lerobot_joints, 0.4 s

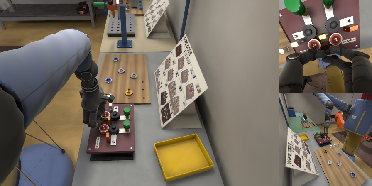R joints 120 43 -122 133 -68 9 -61, 564 -213 90, 0 0 -100, -55 -84 0, 0, tips 0 -11 158, 15 20 161, -15 1 156. Torso joints 608. Base. Camera 590 -725 730, 21 67 -71, 96 -29 1
{"j1.pos": 120.3, "j2.pos": 43.4, "j3.pos": -121.6, "j4.pos": 133.1, "j5.pos": -68.3, "j6.pos": 9.0, "j7.pos": -61.2, "grip.pos": 0, "thumb_x.pos": 0.0, "thumb_y.pos": -11.3, "thumb_z.pos": 157.8, "index_x.pos": 15.2, "index_y.pos": 19.9, "index_z.pos": 161.2, "middle_x.pos": -15.2, "middle_y.pos": 0.5, "middle_z.pos": 156.3, "t1.pos": 607.7, "forward.pos": 0.0, "left.pos": 0.0, "turn_left.pos": 0.0}

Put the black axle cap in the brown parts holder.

{"j1.pos": 123.1, "j2.pos": 40.1, "j3.pos": -118.5, "j4.pos": 131.8, "j5.pos": -69.4, "j6.pos": 14.6, "j7.pos": -48.7, "grip.pos": 0, "thumb_x.pos": 0.0, "thumb_y.pos": -11.8, "thumb_z.pos": 157.3, "index_x.pos": 15.2, "index_y.pos": 20.6, "index_z.pos": 160.6, "middle_x.pos": -15.2, "middle_y.pos": 1.4, "middle_z.pos": 155.9, "t1.pos": 607.7, "forward.pos": 0.1, "left.pos": 0.1, "turn_left.pos": 0.1}
